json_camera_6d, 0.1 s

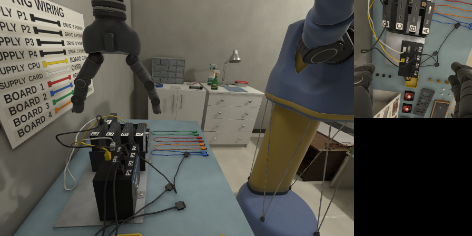R -140 -32 384, -6 90 43, 98 -3 20, 152, tips 0 -92 176, 15 90 178, -15 90 178. Base. Camera 1231, 7 -91 -41
{"arm": {"position": [-0.140, -0.032, 0.384], "rotation": [-0.194, -0.439, 0.878, 0.979, -0.028, 0.202], "gripper": 0.152, "thumb": [0.000, -0.092, 0.176], "index": [0.015, 0.090, 0.178], "middle": [-0.015, 0.090, 0.178]}, "base": [0.000, 0.000, 0.000]}

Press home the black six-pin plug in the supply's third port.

{"arm": {"position": [-0.111, -0.023, 0.388], "rotation": [-0.092, -0.427, 0.900, 0.996, -0.035, 0.086], "gripper": 0.152, "thumb": [0.000, -0.092, 0.176], "index": [0.015, 0.090, 0.178], "middle": [-0.015, 0.090, 0.178]}, "base": [0.000, 0.000, 0.000]}
